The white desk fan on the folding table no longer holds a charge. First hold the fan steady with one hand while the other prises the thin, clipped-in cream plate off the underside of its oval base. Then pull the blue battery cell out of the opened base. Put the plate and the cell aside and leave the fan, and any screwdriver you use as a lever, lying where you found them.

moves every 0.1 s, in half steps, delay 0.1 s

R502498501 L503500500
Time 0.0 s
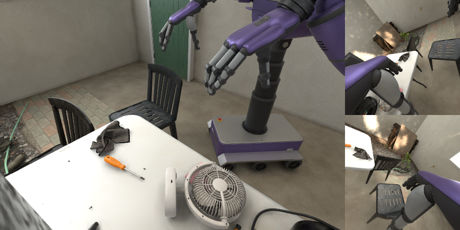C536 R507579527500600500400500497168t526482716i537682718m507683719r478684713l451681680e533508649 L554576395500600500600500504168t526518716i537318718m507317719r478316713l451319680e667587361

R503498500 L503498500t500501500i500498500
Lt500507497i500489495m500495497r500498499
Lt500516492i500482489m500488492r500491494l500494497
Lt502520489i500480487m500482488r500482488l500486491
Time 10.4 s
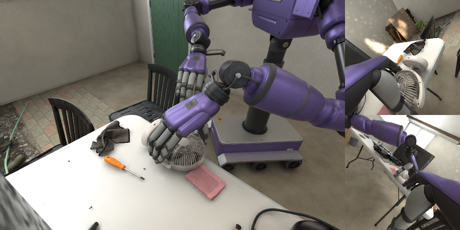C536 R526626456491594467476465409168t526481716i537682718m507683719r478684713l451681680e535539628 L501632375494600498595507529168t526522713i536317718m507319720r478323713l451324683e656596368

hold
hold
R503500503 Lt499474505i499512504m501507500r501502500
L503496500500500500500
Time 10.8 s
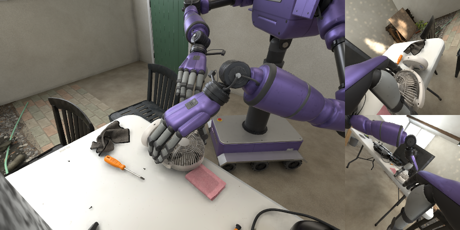C536 R525626455491594467476466409168t526481716i537682718m507683719r478684713l451681680e535538628 L501632375494600498595507529168t526522713i536317718m507319720r478323713l451324683e656597368

hold
Lt499473505r501504501
hold
L503498500t500484503i500507502m501505500r501502501
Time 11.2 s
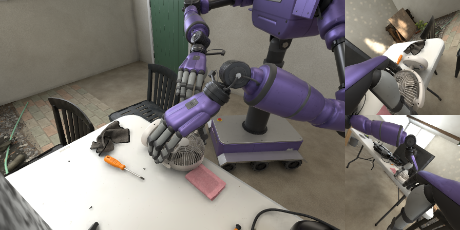C536 R525626456491594467476466409168t526481716i537682718m507683719r478684713l451681680e535538628 L501632375494600498595507529168t526521713i536317718m507319719r478322713l451324683e656596368

Lt500498500i500501500m500501500r500501500
Lt500502499i500499499m500499500r500499500l500499499
Lt500503499i500498499m500498500r500498500l500497498
Lt500503498i500496498m500497499r500496500l500495497
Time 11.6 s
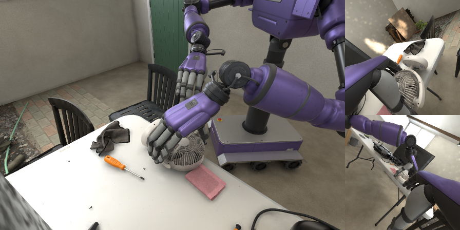C536 R525626456491594467476466409168t526481716i537682718m507683719r478684713l451681680e535538628 L501632375494600498595507529168t526524712i537316717m507317719r478321713l451324682e656597368

Lt500507496i500491495m500492496r500492498l500490494
Lt500513492i500484489m500482488r500478487l500482488
Lt507516492i500484489m500486488r501483488l501483488
Lt502511494i500487490m500486489r501492492l500488490
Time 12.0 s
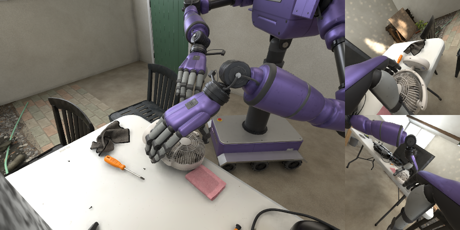C536 R525626456491594467476466409168t526481716i537682718m507683719r478684713l451681680e535538628 L501632375494600498595507529168t527536706i537303709m507303710r478304705l451307671e656596368

Lt498505497r500491493l500492493
hold
hold
hold
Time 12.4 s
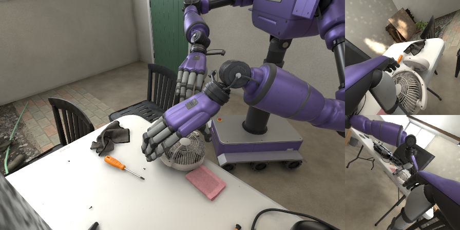C536 R525626456491594467476466409168t526481716i537682718m507683719r478684713l451681680e535538628 L501632375494600498595507529168t527543702i537293701m507293702r478292695l451296663e656596368

hold
L503494500
L503486500500500497500
L503464500
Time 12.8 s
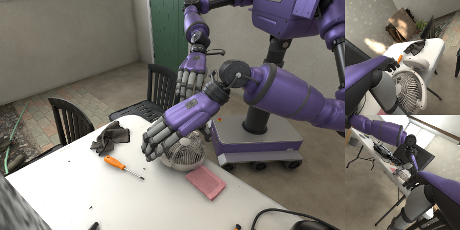C536 R525626456491594467476466409168t526481716i537682718m507683719r478684713l451681680e535538628 L502631375494600498595506529168t527543702i537293701m507293702r478292695l451296662e655596368

L500426500
L496404505498500499500e442456476
L484414512494496495500e422446474
L474436517491494492500e402460491
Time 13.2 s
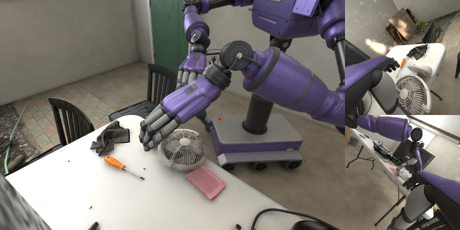C536 R526626456491594467476466409168t526481716i537682718m507683719r478684713l451681680e535537628 L500615376496600496595505531168t527543702i537293701m507293702r478292695l451296662e648587363

L466454521489494491500e385498525
L459470525488494489500e373526554
L453486533485492490500e370534570
L449494537482490490500e369530580
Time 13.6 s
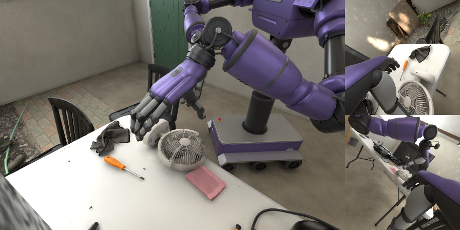C536 R526626456491594467476466409168t526481716i537682718m507683719r478684713l451681680e535538628 L493608380505599489593499536168t527543701i537293701m507293702r478292695l451296662e631587366

L440498541479490487500e362528594
L434498546476490485500e356520610
R504500501 L428498552475488483500e357500609
L424498553472488483500
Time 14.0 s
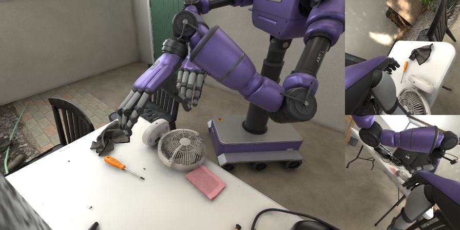C536 R525626456491594467476466409168t526481716i537682718m507683719r478684713l451681680e535538628 L481608387519595476589494546168t527543702i537293701m507293702r478292695l451296662e604592384

L423498552472488483500
L420500552472488483500
L424504550473490485500
L431510546474492488500
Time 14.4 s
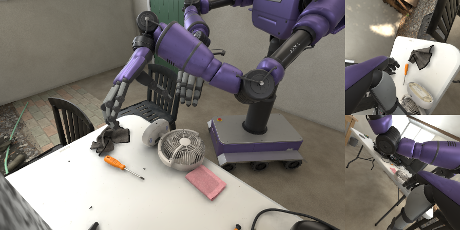C536 R525626456491594467476466409168t526481716i537682718m507683719r478684713l451681680e535538628 L465607397539584463580489559168t527543702i537293701m507293702r478292695l451296662e576583404

L442522539475494489500
L457542531478494492500
L469558523480496493500
L480564517481498494500
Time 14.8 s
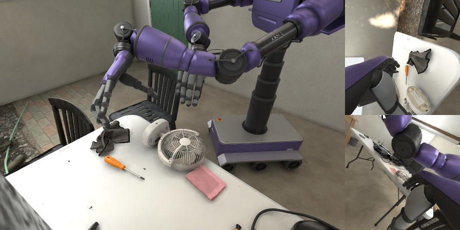C536 R525626456491594467475466409168t526481716i537682718m507683719r478684713l451681680e535538628 L454613404556569454570489570168t527543702i537293701m507293702r478292695l451296662e555569431

L488562514483498495500e470478583
L496544510489502501500e478484555
hold
hold
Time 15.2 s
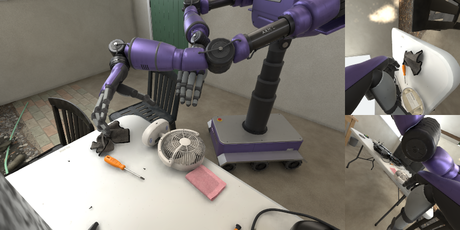C536 R525626456491594467476466409168t526481716i537682718m507683719r478684713l451681680e535538628 L451621406561561449568493573168t527543702i537293701m507293702r478292695l451296662e551566441

L507504498503504505500
hold
L503504500
Lt500499500i501502501
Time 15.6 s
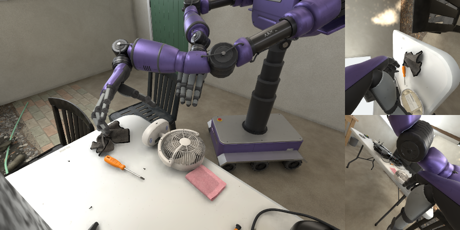C536 R525626456491594467476466409168t526481716i537682718m507683719r478684713l451681680e535538628 L452622405559563449569494572168t527543702i537293701m507293702r478292695l451296662e552568438

Lt500494505i502507507m501504504r499519506l500503503
Lt502487510i503516513m503512510r499577503l502543522
Lt500480512i504517512m504518513r503624458l508604512
Lt500481509i503517509m503519512r505603419l512623458
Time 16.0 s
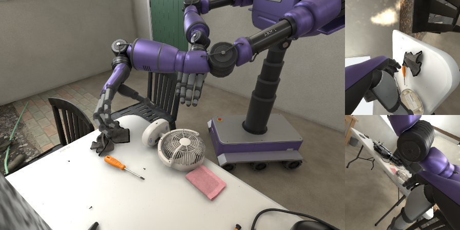C536 R525626456491594467476466409168t526481716i537682718m507683719r478684713l451681680e535538628 L452622405559563449569493572168t527530711i540308714m510305712r477383691l454354686e552568439

Lt499489505r504547425l509579425
Lr502508464l505524442
Ll500500475
Ll501499492
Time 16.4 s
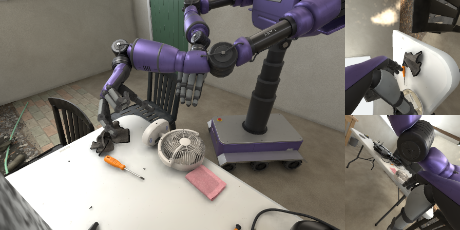C536 R525626456491594467476466409168t526481716i537682718m507683719r478684713l451681680e535538628 L451622406559563449569493572168t526519716i542317718m511317719r482430616l462433612e552568439

Ll501499495
hold
hold
Rt525515504i501510496m500504500r500501500
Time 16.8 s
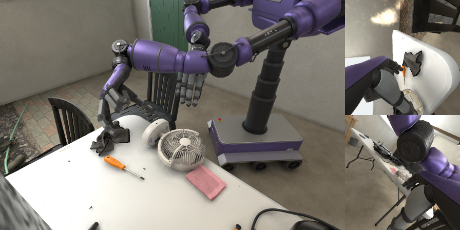C536 R525626456491594467476466409168t526481716i537682718m507683719r478684713l451681680e535538628 L452622405559563449569493572168t526519716i542317718m511317719r483429616l463432605e552568439

Rt579562496i504531485m500524496r499512497l499502499
Rt601613466i507553467m500547487r497531488l494507496
Rt564644431i508554461m501562473r493554470l487519486
Rt495631422i506541463m501554467r493548468l483530473
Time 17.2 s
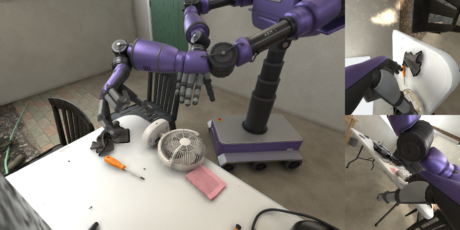C536 R525626456491594466475465409125t629572696i542723697m507724710r476709704l447686677e535538628 L452622405559563449569493572168t526519716i542317718m511317719r483429616l463432605e552568439

Rt464579451i503517482m500529478r496523482l487522479
Rt467535480i501506493m500513487r498513486l493513486
Rt484510496i501502497l497505493
Ri501502497l498505494
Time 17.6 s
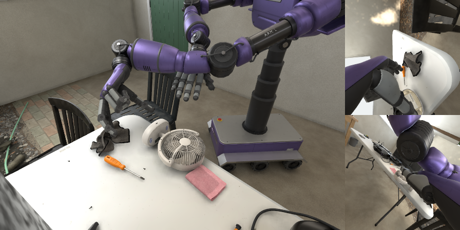C536 R525626456491594467475465409050t601680631i546747675m508767679r470752672l432709657e535538628 L452622405559563449569493572168t526519716i542317718m511317719r483429616l463432605e552568439

Rt497501500i500502497
Rt500501499i500502497
Ri500502497l499504495
Rt500500499l499504495
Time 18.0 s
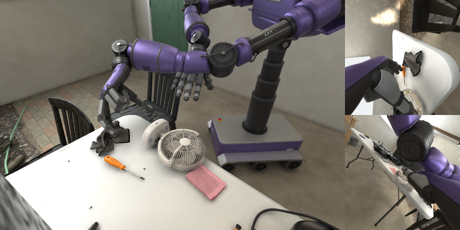C536 R525626456491594467476466409047t599681630i546742680m508768679r469753670l431713652e535538628 L452622405559563449569493572168t526519716i542317718m511317719r483429616l463432605e552568439

Rt499500500i501507492
Rt499500500l499504495
hold
Ri501506493
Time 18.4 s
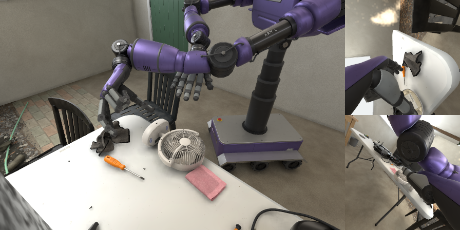C536 R525626456491594467476466409049t597682630i546746677m508768679r469753670l430718646e535538628 L452622405559563449569493572168t526519716i542317718m511317719r483429616l463432605e552568439

hold
Ri500505494
Ri501507492
Ri500504495
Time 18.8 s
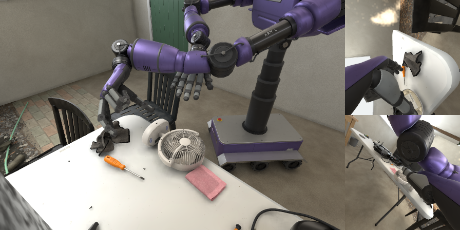C536 R525626456491594467476466409050t597682630i547749672m508768679r469753670l430718646e535538628 L452622405559563449569493572168t526519716i542317718m511317719r483429616l463432605e552568439

Ri500503495
Ri500498501
Ri500498502
hold
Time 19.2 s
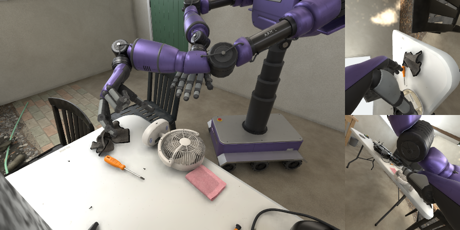C536 R525626456491594467476466409051t597682630i547752668m508768679r469753670l430718646e535538628 L452622405559563449569493572168t526519716i542317718m511317719r483429616l463432605e552568439

hold
hold
hold
hold
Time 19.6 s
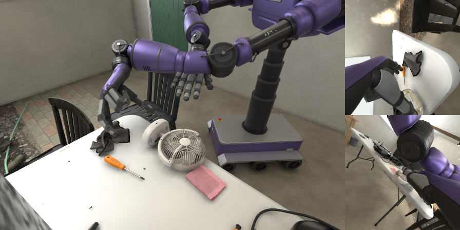C536 R525626456491594467476466409051t597682630i547751669m508768679r469753670l430718646e535538628 L452622405559563449569493572168t526519716i542317718m511317719r483429616l463432605e552568439

hold
hold
hold
hold
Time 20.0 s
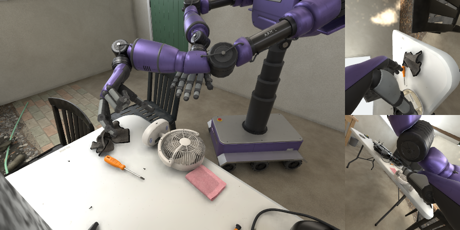C536 R525626456491594467476466409051t597682630i547751669m508768679r469753670l430718646e535538628 L452622405559563449569493572168t526519716i542317718m511317719r483429616l463432605e552568439

hold
hold
hold
hold
hold
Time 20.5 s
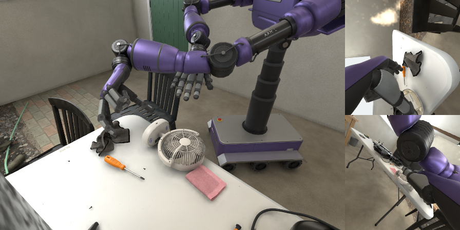C536 R525626456491594467476466409051t597682630i547751669m508768679r469753670l430718646e535538628 L452622405559563449569493572168t526519716i542317718m511317719r483429616l463432605e552568439

hold
hold
hold
hold
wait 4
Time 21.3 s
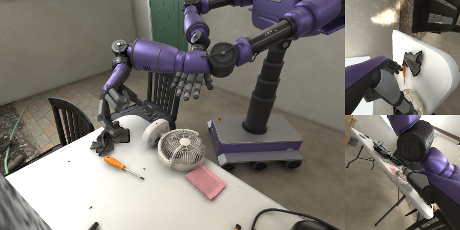C536 R525626456491594467476466409051t597682630i547751669m508768679r469753670l430718646e535538628 L452622405559563449569493572168t526519716i542317718m511317719r483429616l463432605e552568439

hold
hold
hold
hold
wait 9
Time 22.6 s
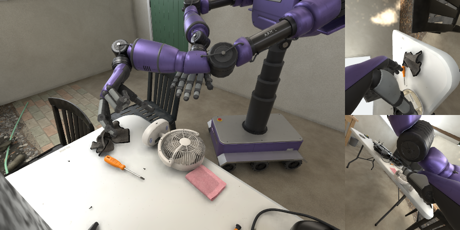C536 R525626456491594467476466409051t597682630i547751669m508768679r469753670l430718646e535538628 L452622405559563449569493572168t526519716i542317718m511317719r483429616l463432605e552568439

hold
hold
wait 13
Le481472531
Le480464523
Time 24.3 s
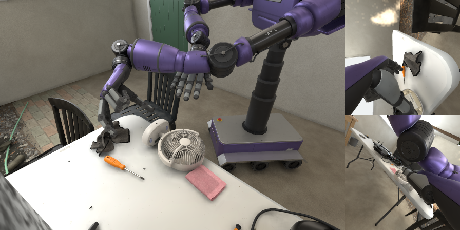C536 R525626456491594467476466409051t597682630i547751669m508768679r469753670l430718646e535538628 L452622406559563449569493572168t526519716i542317718m511317719r483429616l463432605e552567438

Le479458518
Le477456520
Le477456520
Le477456523
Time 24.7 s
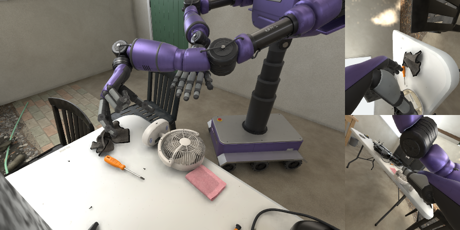C536 R525626456491594467476466409051t597682630i547751669m508768679r469753670l430718646e535538628 L452622406559562448570494572168t526519716i542317718m511317719r483429616l463432605e551563435

Le478458526
Le478458528
Le478462531
Le479464533
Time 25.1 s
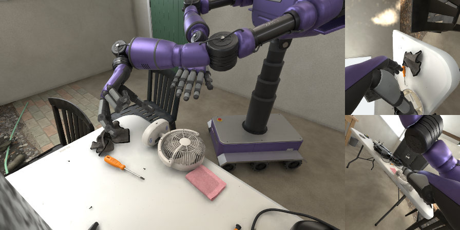C536 R525626456491594467476466409051t597682630i547751669m508768679r469753670l430718646e535538628 L452622405559562448569494572168t526519716i542317718m511317719r483429616l463432605e549555431

Le480466535
Le480468538
Le480468538
Le480468538
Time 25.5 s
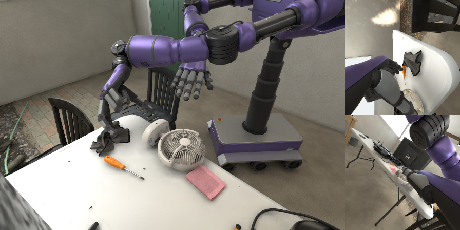C536 R525626456491594467476466409051t597682630i547751669m508768679r469753670l430718646e535538628 L452622405559562448569494572168t526519716i542317718m511317719r483429616l463432605e548547429

Le482474542
Le482478545
Le480478547
Le482480548
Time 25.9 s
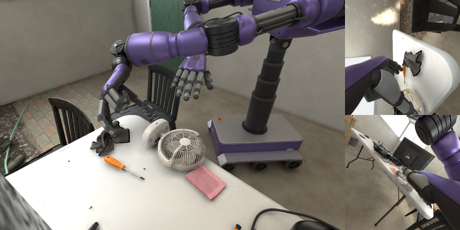C536 R525626456491594467476466409051t597682630i547751669m508768679r469753670l430718646e535538628 L452622405559562449569494572168t526519716i542317718m511317719r483429616l463432605e547542429

Le483482549
Le482486551
Le482488551
Le484490552
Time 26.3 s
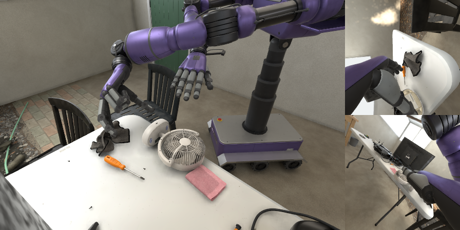C536 R526626456491594467476466409051t597682630i547751669m508768679r469753670l430718646e535538628 L452622405559562449569493572168t526519716i542317718m511317719r483429616l463432605e545532430

Le485492553
Le484498555
Le484502555
hold
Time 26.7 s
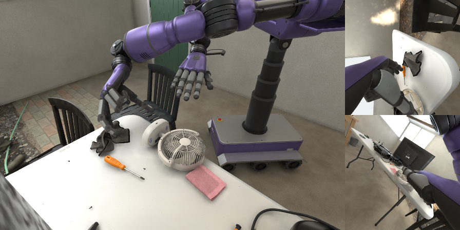C536 R526626456491594467476466409051t597682630i547751669m508768679r469753670l430718646e535538628 L452622405559562449569493572168t526519716i542317718m511317719r483429616l463432605e543525433

Le489520546
hold
hold
hold
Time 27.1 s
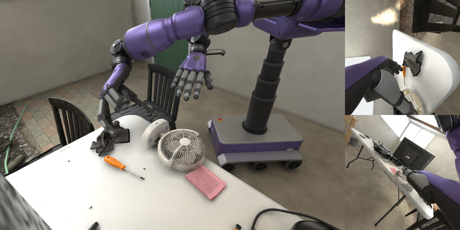C536 R525626456491594467476466409051t597682630i547751669m508768679r469753670l430718646e535538628 L452622405559563449569493572168t526519716i542317718m511317719r483429616l463432605e543523434

hold
hold
hold
hold
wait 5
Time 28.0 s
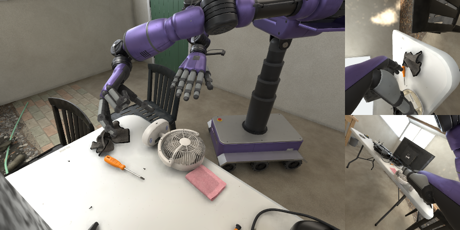C536 R525626456491594467476466409051t597682630i547751669m508768679r469753670l430718646e535538628 L452622405559563449569493572168t526519716i542317718m511317719r483429616l463432605e543523434

hold
hold
hold
hold
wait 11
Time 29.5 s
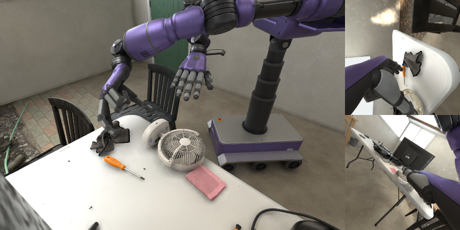C536 R525626456491594467476466409051t597682630i547751669m508768679r469753670l430718646e535538628 L452622405559563449569493572168t526519716i542317718m511317719r483429616l463432605e543523434

hold
hold
hold
hold
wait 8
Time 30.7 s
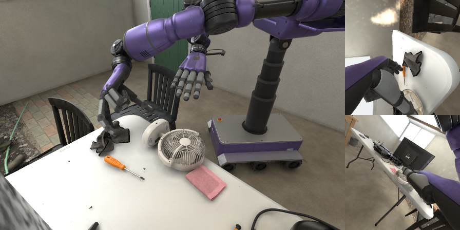C536 R525626456491594467476466409051t597682630i547751669m508768679r469753670l430718646e535538628 L452622405559563449569493572168t526519716i542317718m511317719r483429616l463432605e543523434

hold
hold
hold
hold
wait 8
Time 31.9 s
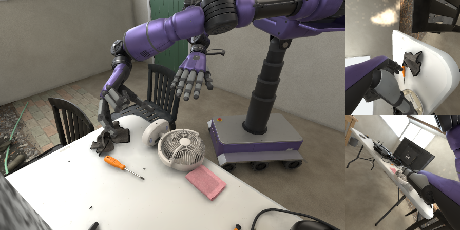C536 R525626456491594467476466409051t597682630i547751669m508768679r469753670l430718646e535538628 L452622405559563449569493572168t526519716i542317718m511317719r483429616l463432605e543523434

hold
hold
hold
hold
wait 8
